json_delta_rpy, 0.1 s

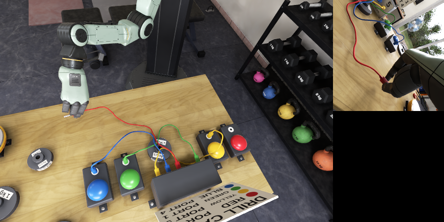R 715 -269 57, 25 -32 -91, 87 48 7, 0, tips 20 43 149, 21 71 151, 8 52 81, -13 49 72. Base. Camera 1031 34 679, -52 4 -85, -12 99 12

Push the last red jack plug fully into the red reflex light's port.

{"arm": {"position": {"x": -0.9, "y": 8.6, "z": 9.1}, "rotation": {"roll": 2.0, "pitch": -0.5, "yaw": -1.6}, "middle": {"middle_x": 0.0, "middle_y": 1.0, "middle_z": -0.4}}}
